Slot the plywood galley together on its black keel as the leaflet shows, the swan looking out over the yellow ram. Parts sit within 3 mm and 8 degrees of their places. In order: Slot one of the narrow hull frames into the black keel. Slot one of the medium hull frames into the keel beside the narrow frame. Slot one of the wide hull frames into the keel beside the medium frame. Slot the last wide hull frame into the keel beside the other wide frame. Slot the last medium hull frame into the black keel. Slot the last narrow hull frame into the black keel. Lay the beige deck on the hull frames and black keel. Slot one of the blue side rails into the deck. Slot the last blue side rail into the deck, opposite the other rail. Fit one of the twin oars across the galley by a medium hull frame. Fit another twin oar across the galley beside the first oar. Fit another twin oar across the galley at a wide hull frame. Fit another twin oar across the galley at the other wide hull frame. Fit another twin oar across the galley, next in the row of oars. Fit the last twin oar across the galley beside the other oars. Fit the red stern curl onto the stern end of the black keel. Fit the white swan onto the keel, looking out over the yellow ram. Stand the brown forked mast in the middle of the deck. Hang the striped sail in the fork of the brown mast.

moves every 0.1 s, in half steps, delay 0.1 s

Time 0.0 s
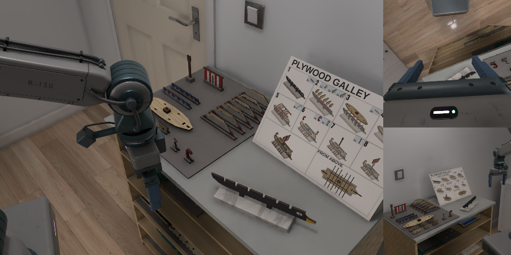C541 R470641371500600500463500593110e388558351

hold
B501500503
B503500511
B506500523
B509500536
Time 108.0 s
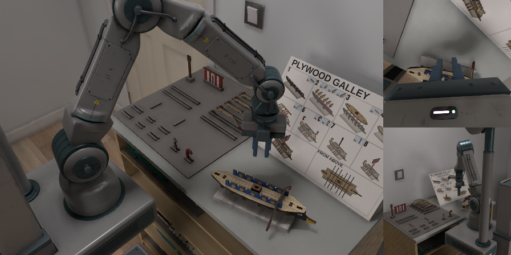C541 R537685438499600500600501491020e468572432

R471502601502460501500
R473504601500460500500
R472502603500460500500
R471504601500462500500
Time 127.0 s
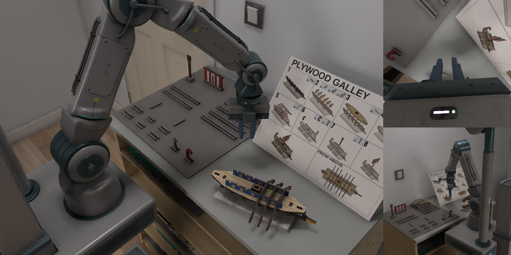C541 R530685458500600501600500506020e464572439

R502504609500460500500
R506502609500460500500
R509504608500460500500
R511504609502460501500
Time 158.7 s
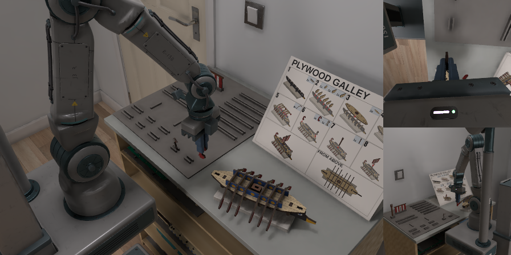C541 R501682434499600501561500579006e442560418

R550500432498480499500
R530516459498488499500
R513524484
R503518497500498500500
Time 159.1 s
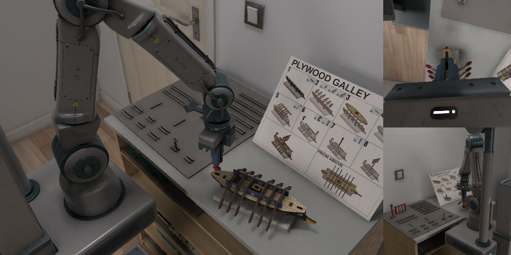C541 R508684425499600500553500585006e448562418

hold
R500500500500500500500
hold
hold
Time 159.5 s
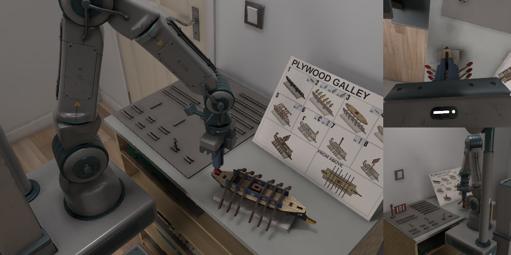C541 R508685425499600500553500585006e449562419

hold
R498504499
R498508499
R500510500
R502510501
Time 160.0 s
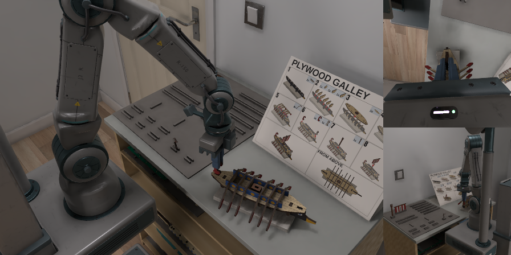C541 R508686425499600500553500585006e450562419

R499510502
R499508502
hold
hold
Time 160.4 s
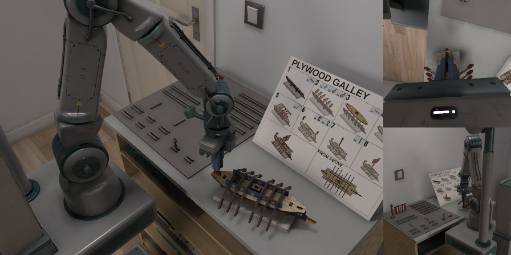C541 R508688425499600500553500585006e451563420

hold
R500502500500502500510
R500502500500502500509
hold
hold
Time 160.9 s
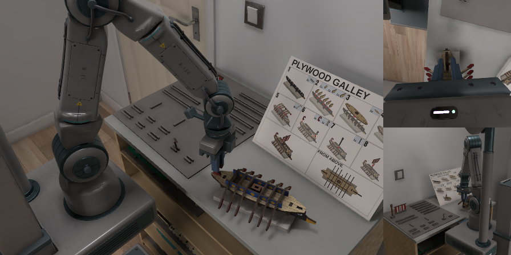C541 R508688425499600500553501584015e451563420

hold
hold
R500488500
R500476500
R500466500
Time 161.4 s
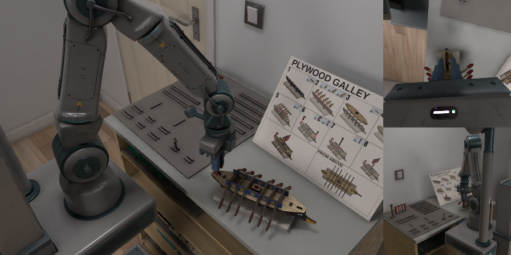C541 R508686425499600500553500585015e449562419

R499464502500500500507
R491458511500502500500
R481456525500506500500
R462470549500510500500
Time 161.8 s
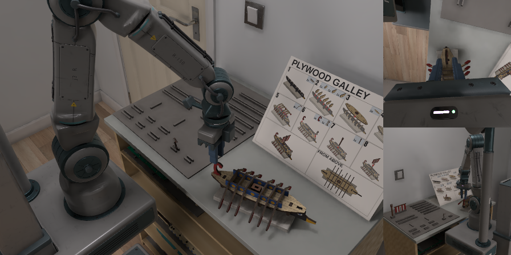C541 R506677428499600500555500584022e442560416

R446490571500514500500
R435510583500516500500
R435522583502516501500
R435530581502516501500
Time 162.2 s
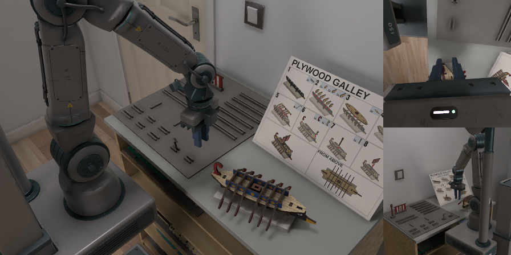C541 R494678443500600500563500577022e436559416

R437534582502516501500
R437536582500516500500
R441540579500516500500
R449544565502514501500
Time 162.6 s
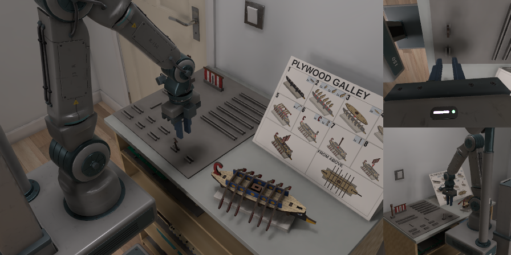C541 R481686460500600499572500569022e438560422

R459548550502512501500
R477542529
R491532511
R499516502
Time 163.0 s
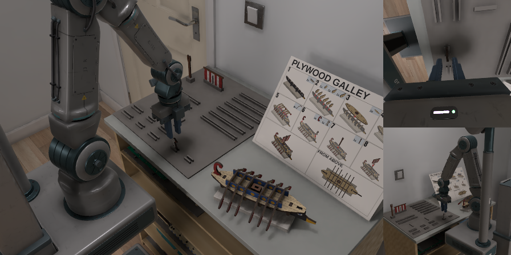C541 R476694467500600500576500566022e442562431

hold
hold
R500514500500502500500
R500528500
R500534500
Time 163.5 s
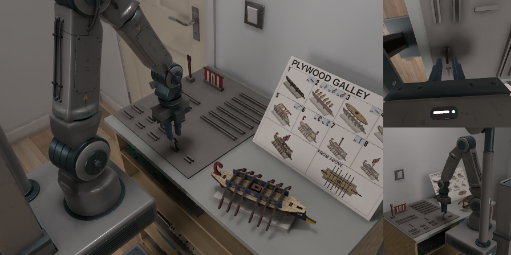C541 R475697467500600500576500565022e444564433

R502530501
R500520500
R500508500
hold
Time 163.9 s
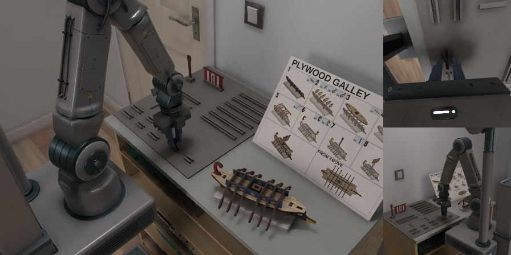C541 R476702467499600500576501565022e447565437

R500498500500500500478
hold
hold
hold
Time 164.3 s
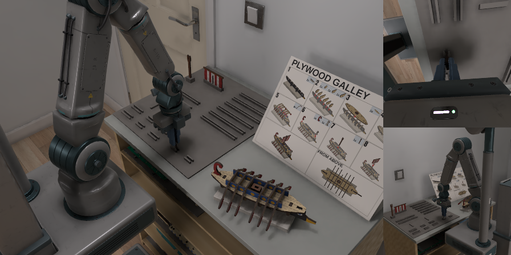C541 R476702467499600500576501565006e447565437

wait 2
R500490500
R500480500
R500470500
R503468497
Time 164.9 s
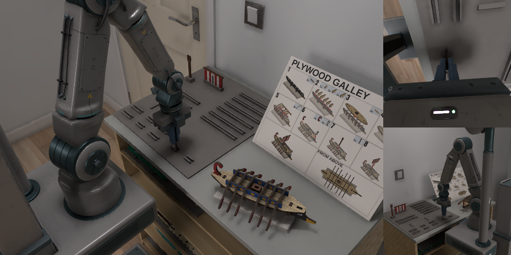C541 R476699467500600500576500565006e445564434

R517462485500498500500
R533458468
R554458449500496500500
R572462437500494500500
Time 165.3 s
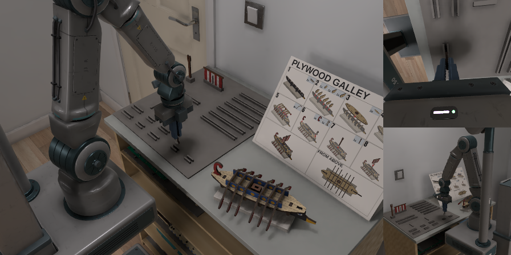C541 R480691463500600500575500566006e441561426

R581468430500492500500
R583474426498490499500
R584476425498490499500
R583476426498492499500
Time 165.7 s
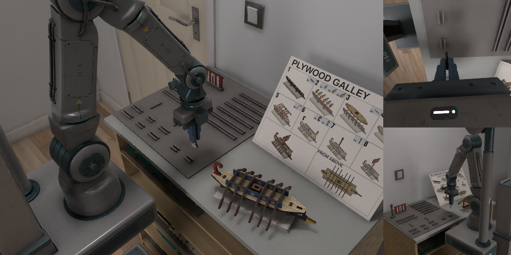C541 R497685448499600500571500570006e444561421

R583476426498492499500
R583476426498492499500
R583476426498490499500
R583476426500492500500
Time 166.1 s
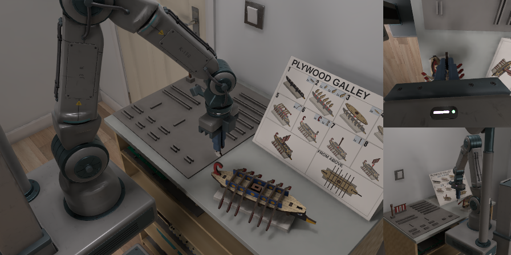C541 R514679433499600500567500574006e451563420

R581476426500492500500
R583476426498492499500
R583476426498490499500
R583476426498490499500
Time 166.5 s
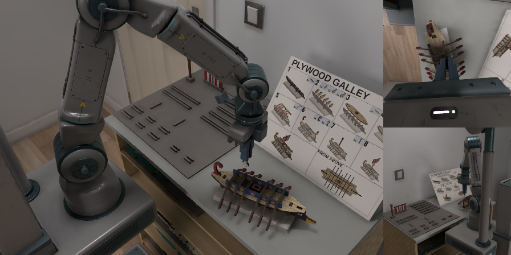C541 R531674418499600500562501579006e461566418

R582478424500492500500
R583484426500492500500
R582504428500492500500
R575528434498492499500
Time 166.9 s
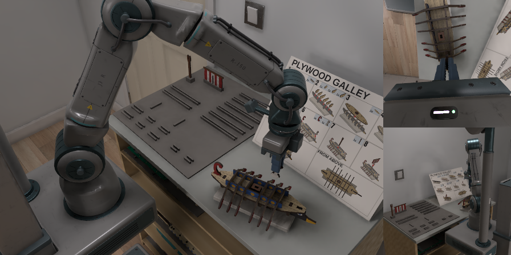C541 R548671403499600500557501582006e474572415

R555554452498494499500
R534566471498494499500
R514560488
R505540498
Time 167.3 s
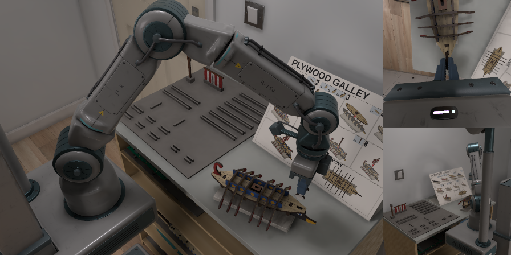C541 R559682394499600499553502585006e485580413

R500520500
hold
hold
hold
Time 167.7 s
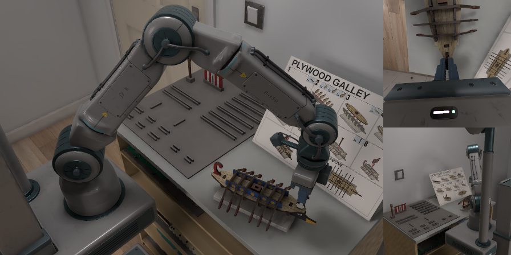C541 R559685394499600499553501585006e486581413

hold
R499504502501500498500
R499508502503500497500
R500510500
R500508500
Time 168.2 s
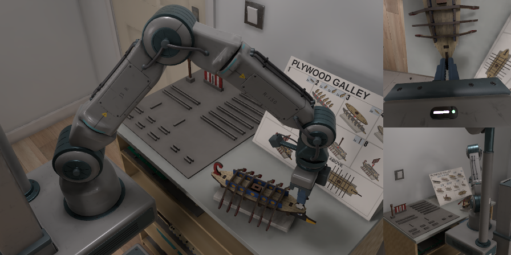C541 R559687394500600500553499585006e486581412

R500510500
R500510500
hold
hold
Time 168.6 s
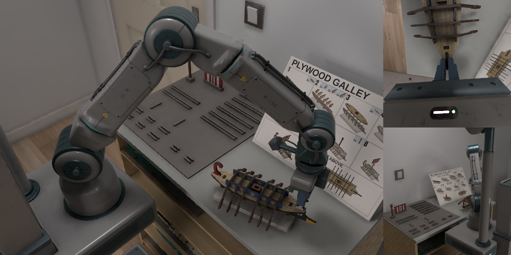C541 R559688394500600501553499585006e487582412

R500502500500500500510
R500502500500500500509
hold
hold
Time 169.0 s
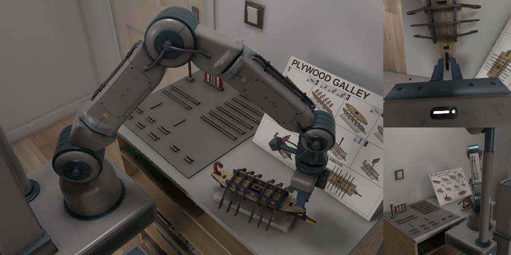C541 R559689394500600501553499585015e487582412

R500498500
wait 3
R500488500
R500478500
R500468500
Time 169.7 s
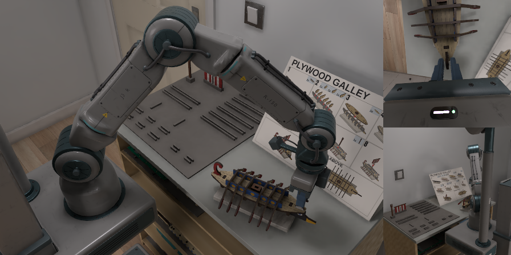C541 R559686394500600501553499585015e486581412

R499466502500500500507
R495454513
R488446530500502500500
R475450559
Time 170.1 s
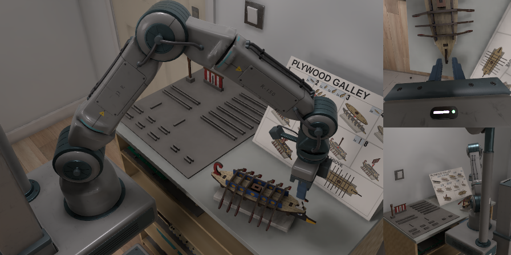C541 R558677396501600500553499585022e481577413

R464462585500504500500
R459478602500506500500
R458490606500506500500
R458498606499506502500
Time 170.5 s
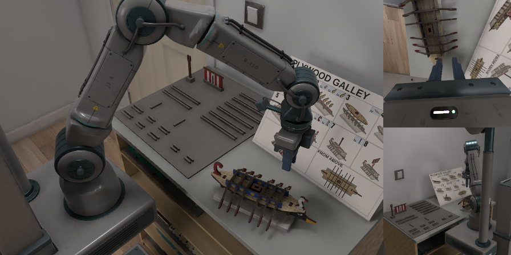C541 R550672416501600500556499583022e472572420

R458498606
R458498606500504500500
R458498606502506501500
R458500606502506501500
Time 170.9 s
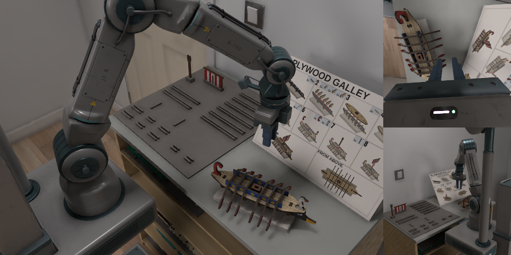C541 R541671437501600500559500581022e465569427

R458500606500506500500
R456498605500506500500
R455498607502506501500
R458498606502504501500
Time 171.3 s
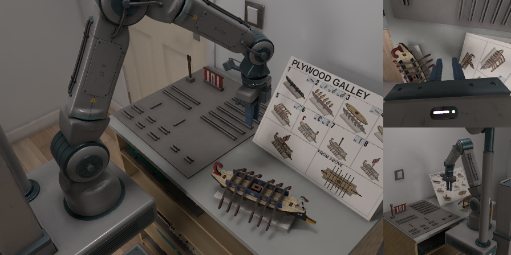C541 R532671459500600500563500578022e460568433

R458500606500504500500
R458498606500506500500
R458500606500506500500e493508532
R458498606502506501500
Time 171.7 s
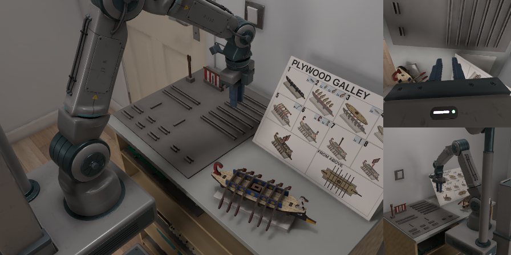C541 R523671481500600500565500576022e457570440

R458500606502506501500
R458498606
R458500606500504500500
R458498606500506500500
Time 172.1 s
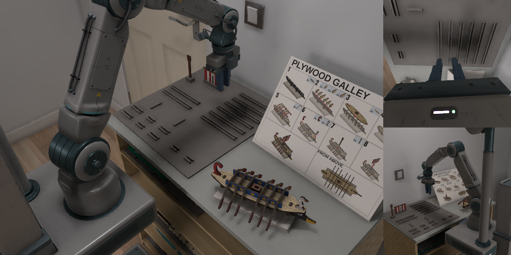C541 R514671503500600500568500573022e456573449

R456500605500506500500
R456500605502506501500
R458500606502506501500
R458498606
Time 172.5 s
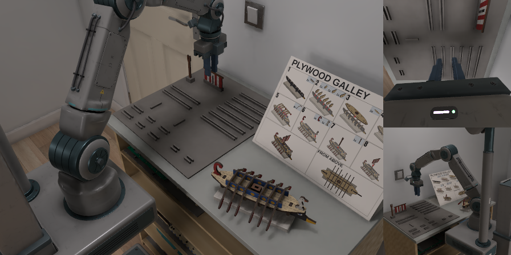C541 R505671525500600500571500570022e455579461

R458498606501504498500
R458498606501506498500
R458500606502506501500
R458504606502506501500
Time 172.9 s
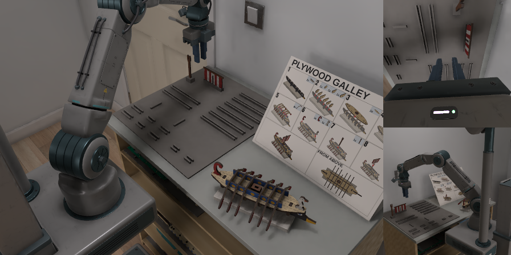C541 R496670547500600500574500568022e453589473

R457508601
R461518592500504500500
R468528576
R482534547
